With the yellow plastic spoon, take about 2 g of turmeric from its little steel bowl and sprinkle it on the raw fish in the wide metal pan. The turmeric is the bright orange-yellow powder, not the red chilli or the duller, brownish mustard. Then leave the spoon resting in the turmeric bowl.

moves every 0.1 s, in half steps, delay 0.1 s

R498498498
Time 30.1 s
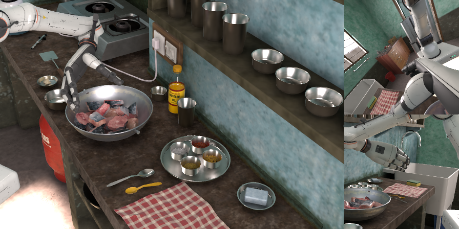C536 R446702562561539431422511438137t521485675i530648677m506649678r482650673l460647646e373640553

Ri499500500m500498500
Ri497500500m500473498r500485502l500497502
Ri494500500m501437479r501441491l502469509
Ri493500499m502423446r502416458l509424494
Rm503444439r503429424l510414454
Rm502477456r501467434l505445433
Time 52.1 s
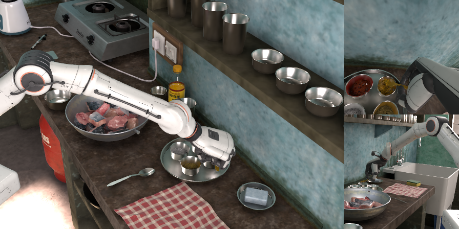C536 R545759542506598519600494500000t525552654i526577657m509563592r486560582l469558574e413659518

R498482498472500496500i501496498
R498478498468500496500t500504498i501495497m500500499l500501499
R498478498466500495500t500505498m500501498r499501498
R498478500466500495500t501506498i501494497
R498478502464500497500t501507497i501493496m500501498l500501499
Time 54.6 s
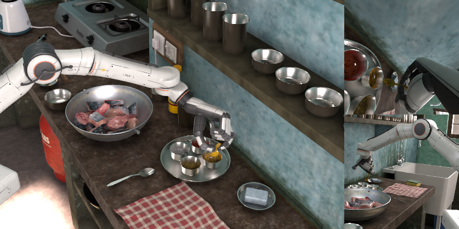C536 R545746540516574434599488510000t525552654i527577656m509563592r486560582l469559574e411664540

R498510502498500500500
R497522504494500499500
R497526504494500499500i500496499
R498522502
R498520502
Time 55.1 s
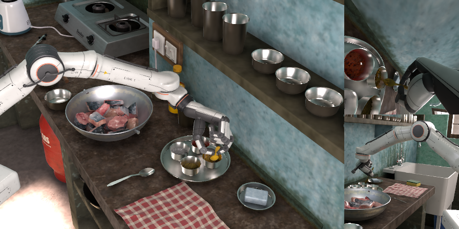C536 R545751540516571432599487510000t525552654i526577657m509563592r486560582l469559574e413666542

R498520502504500499500i501496498
R498520500508500500500
R496518497510500500500
R496514499510500500500
R497510504508498502500
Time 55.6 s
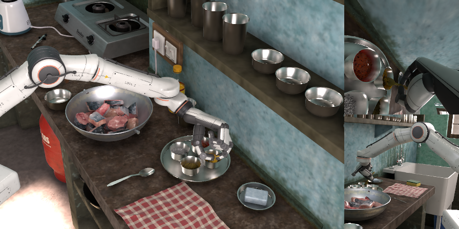C536 R545757541516575436599487509000t525552654i526577657m509563592r486560582l469559574e414668541

R497508505508500502500
R497506505508500500500
R497502505508500500500
R496502507506500501500
R498500510506500501500
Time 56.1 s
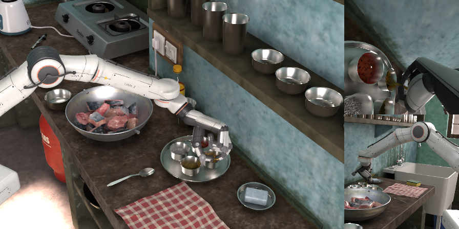C536 R545760542515580442599487508000t525552654i526577657m509563592r486560582l469559574e414667540

R496500507508500502500
R497498505508500500500
R497498504508500500500
R497498504508500500500
R498496502510500500500
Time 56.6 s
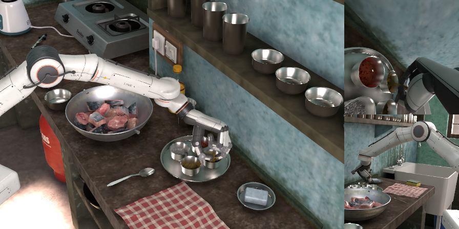C536 R545760545515584447599487507000t525552654i526577657m509563592r486560582l469559574e413666540

R498496498516500501500
R500496492520500502500
R499496485526500503500
R497496485530500504500m500501499r500500499l501500499
R499496485532500504500
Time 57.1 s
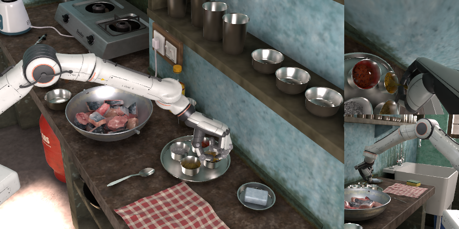C536 R545761544513592463599488505000t525552654i526577657m509563592r486560582l469559574e413663536

R499496485532498503500t501504498i501495497
R499496485534498503500t501505498i501494497m500500499r500501498
R499496485536500503500i501493496m500500498l500501499
R500494490532500503500t500507497
R498498489530500504500i501493496
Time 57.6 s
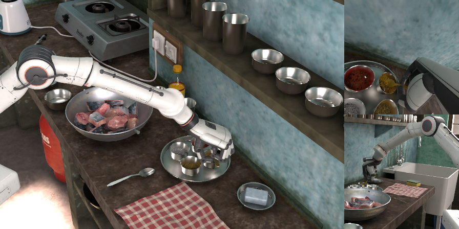C536 R545761542510599492600490502000t525552654i526576657m510564590r486561580l469559573e412659527

R498496491530500504500t501507497
R498496491530500502500
R498494491528500502500
R497494493522500502500
R499492496516500501500
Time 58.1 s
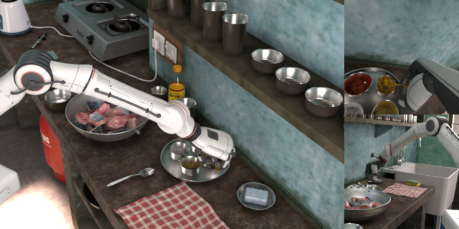C536 R545760541507598517600493500000t525553654i526576657m510564589r486561580l469560572e413659519

Rt501506498i501494497
Rt501503499i501496498
Ri501497498m500500501
Rm500500502r500500501l501499501
Rt500503499r500499502l501499502
